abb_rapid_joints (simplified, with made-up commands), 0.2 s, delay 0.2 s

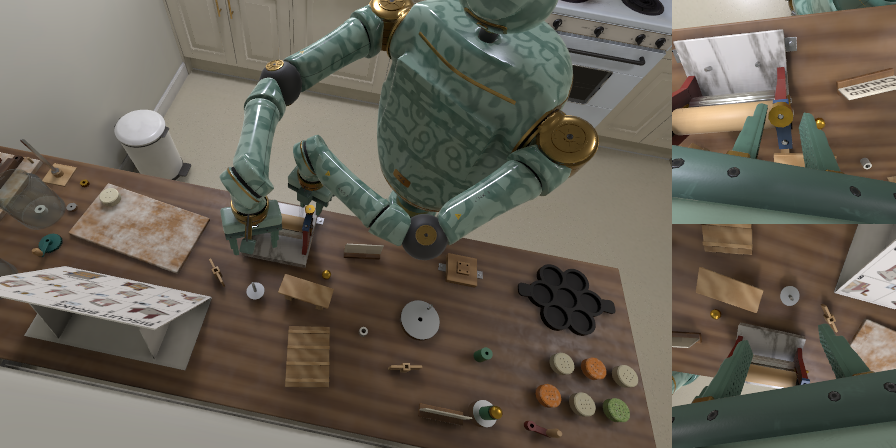R joints 84 7 -74 58 110 -112 18, 576 -47 275, 10 5 -99, 92 -40 7, 72. L joints 69 -5 -82 82 105 -118 -36, 380 -95 180, 0 0 -100, -36 93 0, 36. Torso joints 469. Base. Camera 709 300 1014, -36 -33 -87, -76 64 8
T_ROB_R: MoveAbsJ [83.8,7.3,-74.3,58.2,109.5,-112.1,18.3], v10, fine, tool0;
T_ROB_R: g_MoveTo 72.0;
T_ROB_L: MoveAbsJ [68.9,-4.5,-81.7,81.6,105.2,-117.9,-36.2], v10, fine, tool0;
T_ROB_L: g_MoveTo 36.0;
Set_torso [468.6];
Set_base [0.0,0.0,0.0];

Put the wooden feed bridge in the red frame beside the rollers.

T_ROB_R: MoveAbsJ [73.4,6.5,-75.3,65.7,96.1,-103.2,-7.1], v300, fine, tool0;
T_ROB_L: MoveAbsJ [73.9,8.2,-84.4,101.9,113.0,-118.4,-14.8], v500, fine, tool0;
